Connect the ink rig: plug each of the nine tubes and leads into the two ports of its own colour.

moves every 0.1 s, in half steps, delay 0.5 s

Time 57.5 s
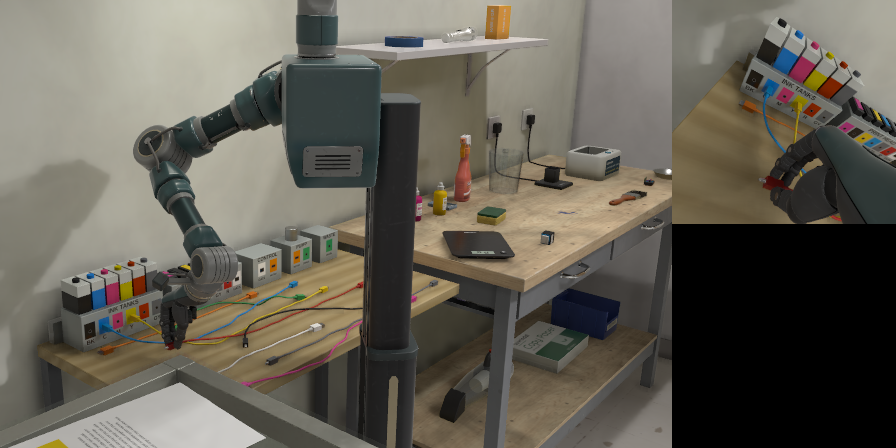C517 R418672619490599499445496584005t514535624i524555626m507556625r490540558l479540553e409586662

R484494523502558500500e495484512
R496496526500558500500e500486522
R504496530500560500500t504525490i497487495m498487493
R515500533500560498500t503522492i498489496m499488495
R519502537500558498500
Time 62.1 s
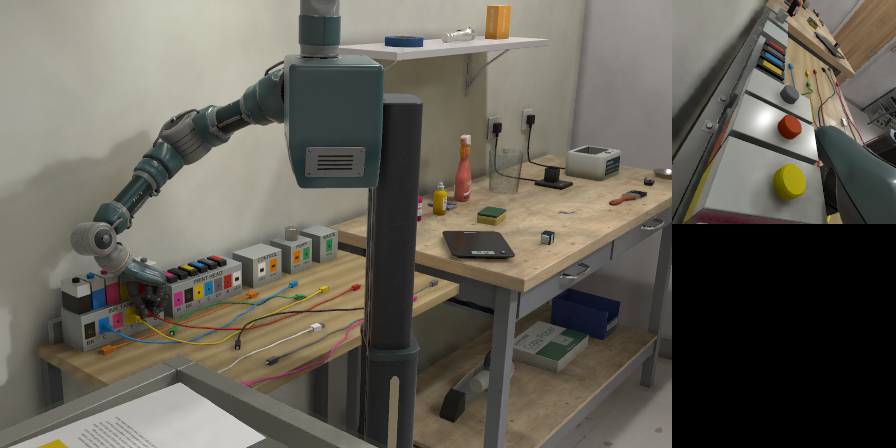C517 R399672652503600506583494556003t512538624i527554626m507558626r490543556l478542551e416583687

Rm498482491
Rt505522491i494490495m499488494r500499502l500499501
Rt503506497i496500498m499498497r500498506l501499503
Rt502495500i497508500m499505499l501498507
Rt502494500i499508500m499506499l500499504
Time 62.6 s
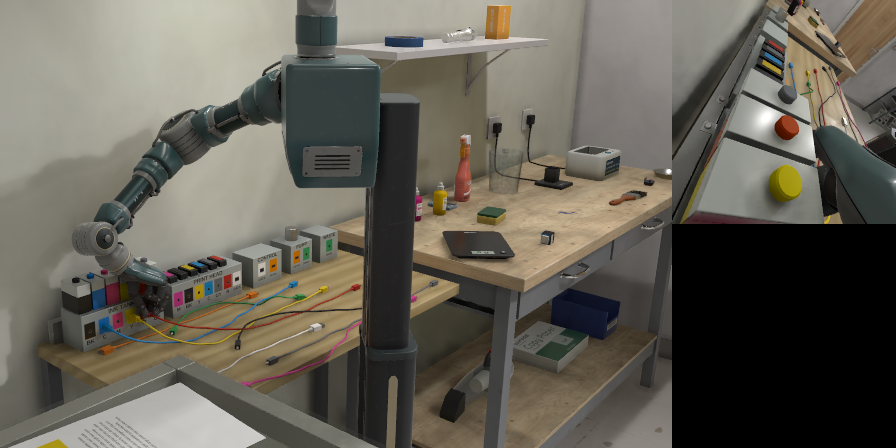C517 R400672652502600506583494556003t512537624i528553626m507557626r490543556l478542551e417583688

R502498498t503493501i499508500m499505500r500500502
Ri499503500r500500502l500500502
Rm499500500r500500502
Ri500499500m500499500r500500502
R504496496t500499500r500500502l501500501
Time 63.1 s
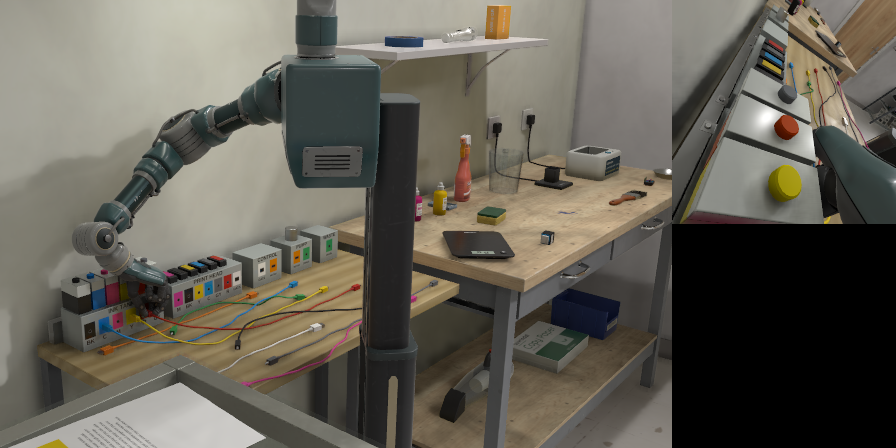C517 R399672652502600506583495556010t514534624i524559625m507560625r490541561l479539556e417582688

R506490496l501500501
R513478491
R521466484t500501500
R525448480r500499501
R523430480
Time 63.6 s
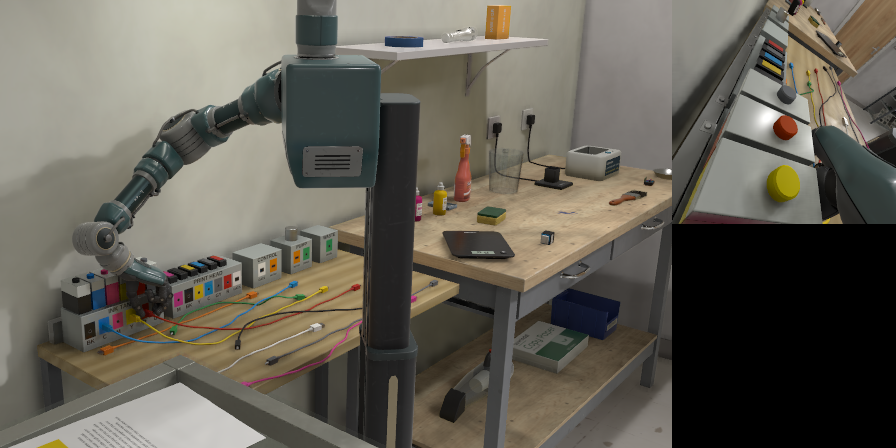C517 R400672652502600507583495556019t515530625i523563625m506563625r490541564l478539558e417582688

R521418480
R523414480e489454511
R521418482e487444511
R519426485e486444505
R515442487e488452501
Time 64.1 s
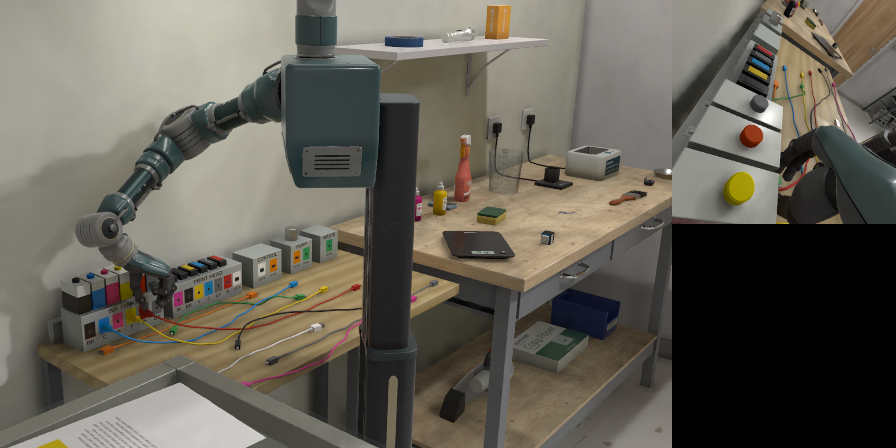C517 R404663649501600507583495556018t515530624i524563625m506563625r490540566l479539559e417578692

R511458491e492466501
R508478493500500498500
hold
hold
hold
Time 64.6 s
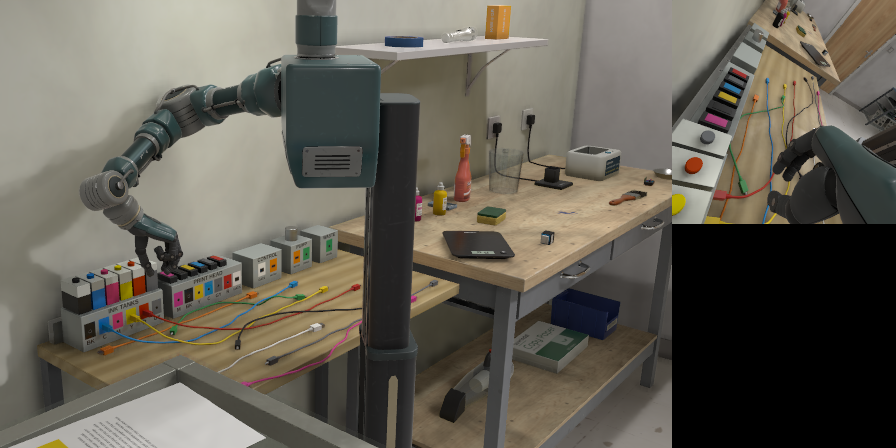C517 R408642645501600507583495556018t516530624i524563625m506563625r490540566l479539559e414564694

B499499500
B495494498
B486485494
B476475490
B467465486
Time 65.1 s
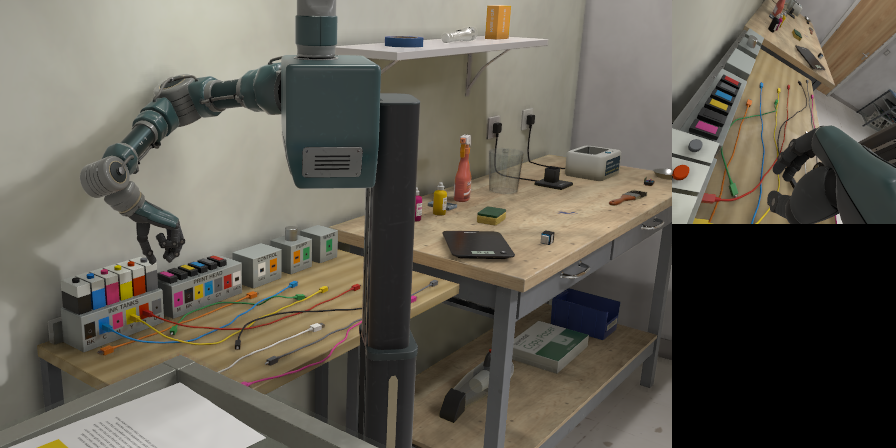C517 R409638644502600507583495556018t516530624i524563625m506563625r490540566l479539559e413563694

B461459484
B458455482
B458455482
B460458483
B465463486
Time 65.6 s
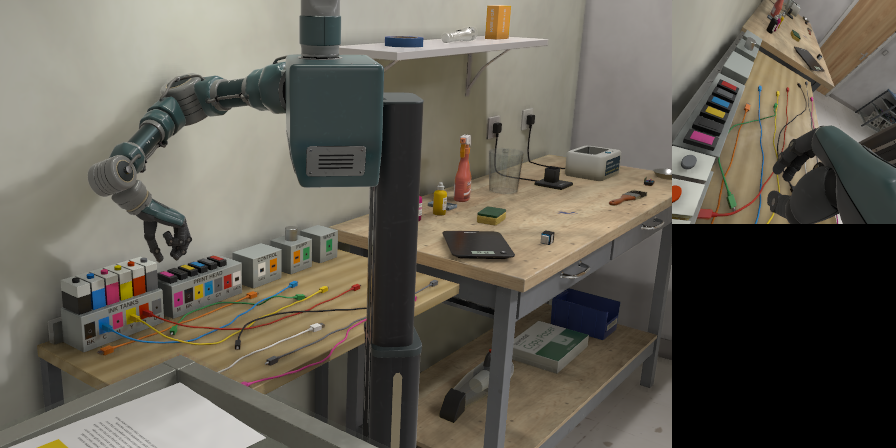C517 R416638654502600507584494554018t516530624i524563625m506563625r490540566l479539559e424563707

B472470488
B481479492
B490490496
hold
hold
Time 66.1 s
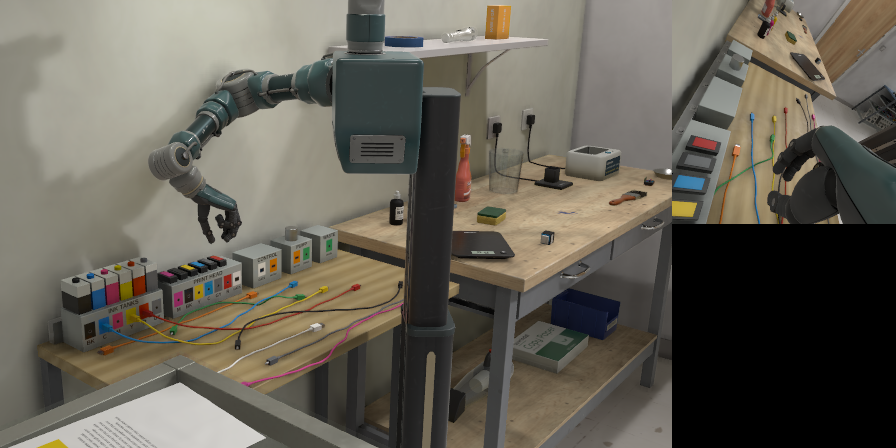C517 R439638686503600506587495549018t516530624i524563625m506563625r490540566l479539559e449563737

hold
hold
hold
hold
hold
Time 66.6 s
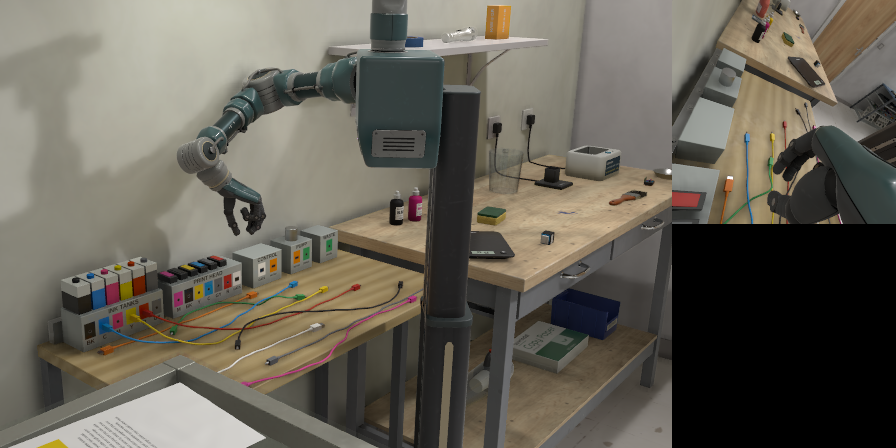C517 R447638695503600506588495547018t516530624i524563625m506563625r490540566l479539559e455563743

hold
hold
hold
R504504500
R504516500e502516502
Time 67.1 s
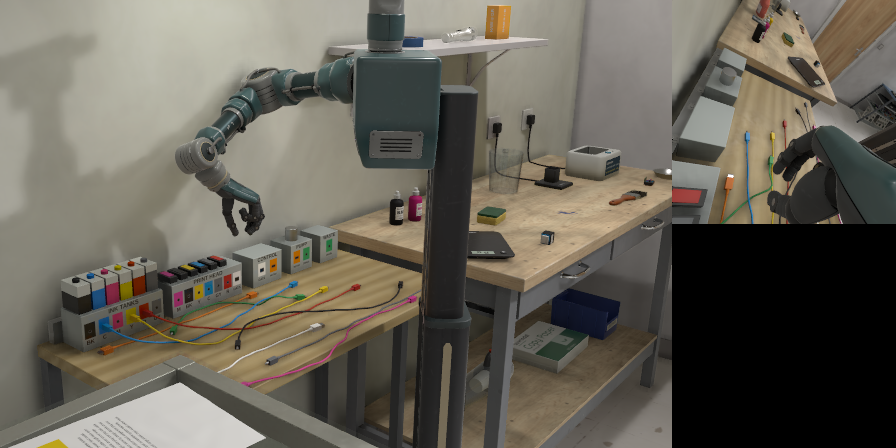C517 R447638695503600506588495547018t516530624i524563625m506563625r490540566l479539559e456563744

R502532498e500532500
R500544496e500544500
R502550498e500546500
R502548498e500546500
R502544498e500546502
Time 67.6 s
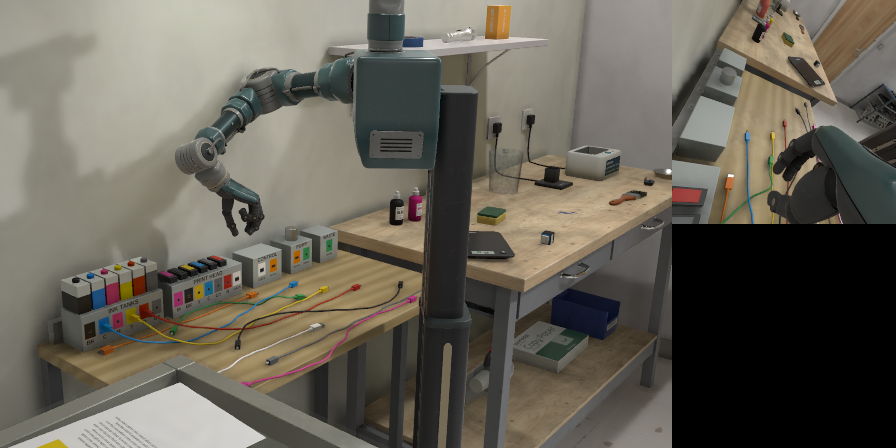C517 R447639695503600506588495547018t516530624i524563625m506563625r490540566l479539559e456564744

R502542498e502546502
R504540498e502542502
R502536498e500538502
R502534498e500538502
R502528498e500536504
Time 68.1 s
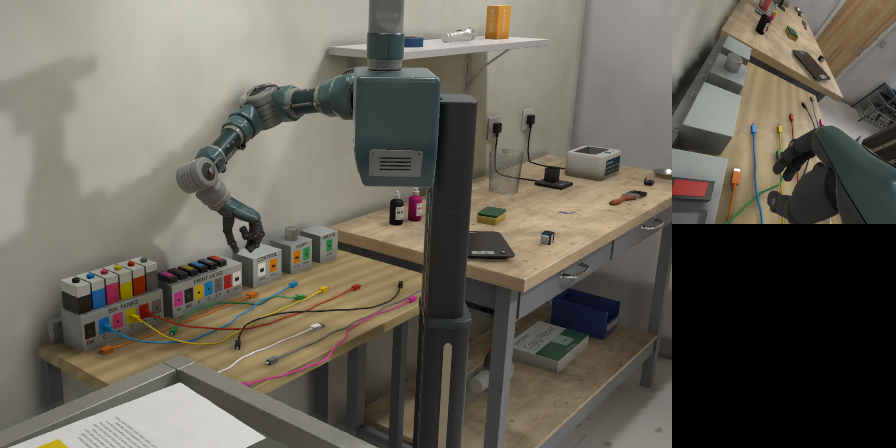C517 R446651695503600506588495547018t516530624i524563625m506563625r490540566l479539559e456576744

R502514498
hold
hold
hold
hold
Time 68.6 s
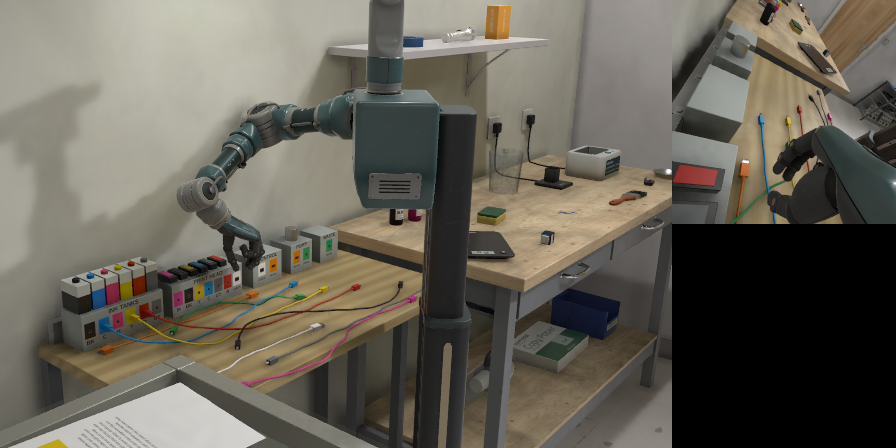C517 R447662695503600506588495547018t516530624i524563625m506563625r490540566l479539559e456587744

R504502494500494500500t499499500i500501500m500502500
R503502488500484500500
R504502478500474502500m500501500e480490475
R504502470500466502500e471480464
R505504462502456502500e462472449
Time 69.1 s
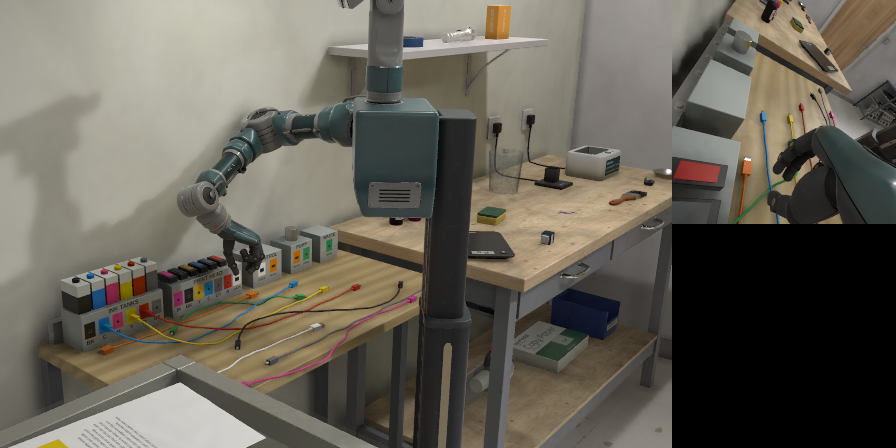C517 R447663695503600506588495547018t516530624i524563625m506563625r490540566l479539559e456587744

R505506456502446502500e459472437
R507504453500442502500e465484436
R507504455500442500500e474496444
R507506457502444500500e476498444
R507506455500444502500e480500445
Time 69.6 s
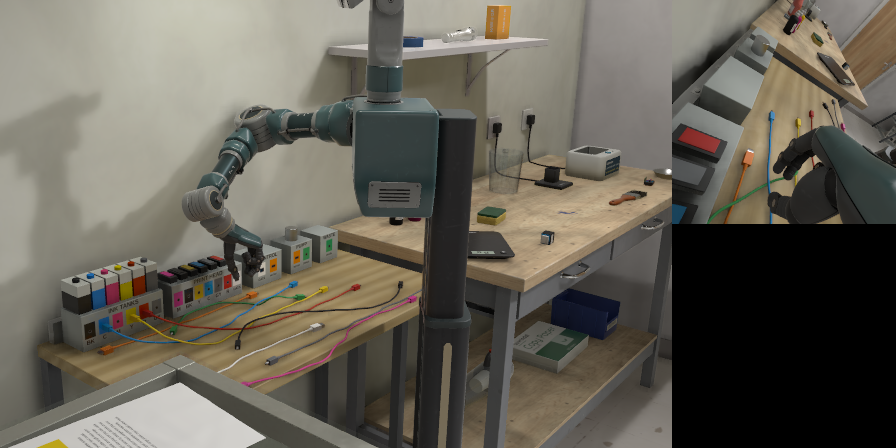C517 R447664689500600507573495569020t515529625i524564625m506565625r490540566l479539559e450584735

R507506453500442502500e482498447
R505504456500442502500
R505504456500444502500
R505504456500444502500
R505504456500442502500e493504460
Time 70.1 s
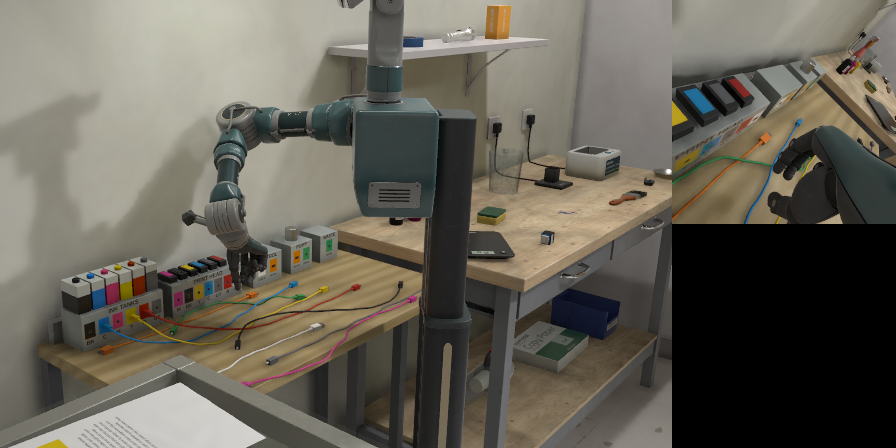C517 R448665677496600506527495596020t515529625i524564625m506565625r490540566l479539559e442582719

R507504455498442502500e495504466
R507502457498444502500
R505500456498444502500
R505502456500442502500
R505504456500442502500
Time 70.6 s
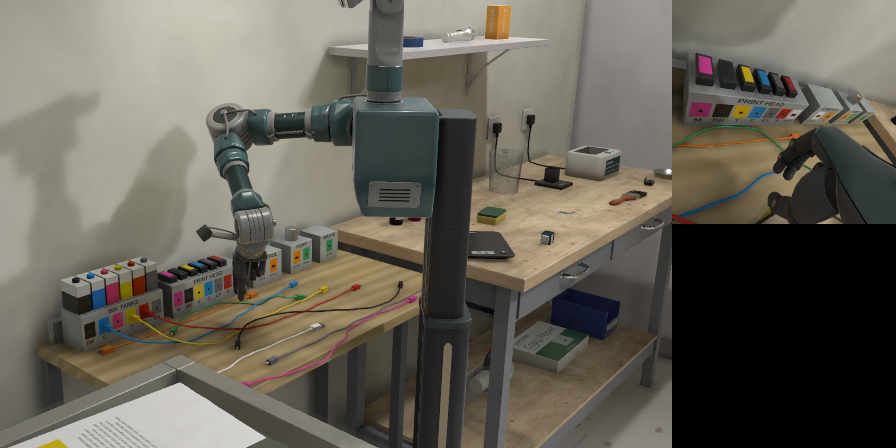C517 R448667665492600503474495596020t515529625i524564625m506565625r490540566l479539559e439581706

R505504456498442500500e501502488
R505506456498444500500e501516508
R503508458498444500500e503522516
R503508458498442502500e504524524
R505510458498444502500e504528532
